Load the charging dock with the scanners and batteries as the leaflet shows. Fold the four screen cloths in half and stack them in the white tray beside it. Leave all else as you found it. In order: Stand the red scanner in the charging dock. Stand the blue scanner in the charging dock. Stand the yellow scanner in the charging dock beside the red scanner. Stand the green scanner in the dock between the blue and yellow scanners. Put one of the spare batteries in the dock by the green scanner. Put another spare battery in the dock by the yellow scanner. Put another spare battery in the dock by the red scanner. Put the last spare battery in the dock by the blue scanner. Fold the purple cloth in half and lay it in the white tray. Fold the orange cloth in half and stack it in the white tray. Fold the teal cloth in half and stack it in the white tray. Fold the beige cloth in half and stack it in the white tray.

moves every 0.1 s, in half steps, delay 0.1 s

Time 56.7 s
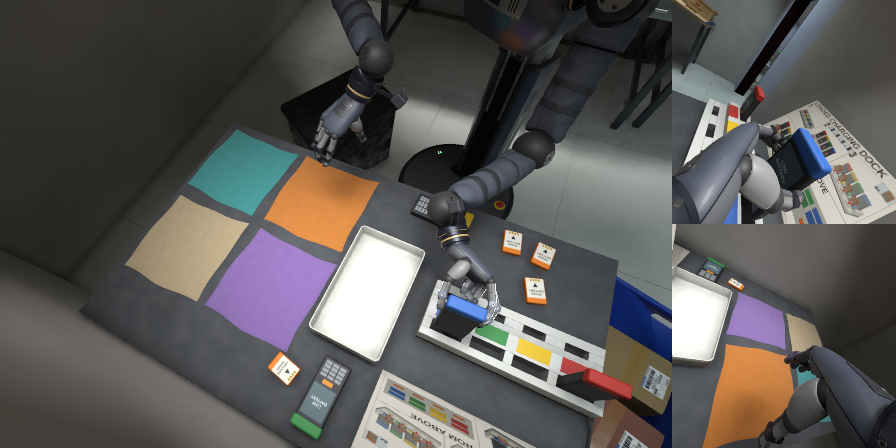C561 R495673398500600500419500442096t515488623i521606624m504606625r487607622l472604602e498619492 L552679298457521412410500544063t515492624i524415625m506414625r490457556l478458551e612681399

Lt503483499i499508500
Lt503484499m500507499
hold
L502508501502500501500t502483499m500508499
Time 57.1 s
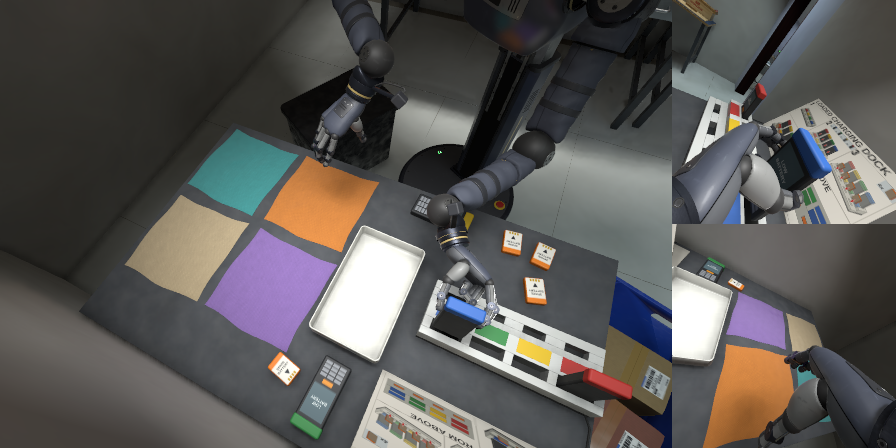C561 R495673398500600500419500442096t515488623i521606624m504606625r487607622l472604602e498619492 L552680298457521412410500544063t515493624i524414625m506414625r490457556l478458551e612681399

L502516501t502482499i500509500
L502518501
L501514503500502500500
L501514503
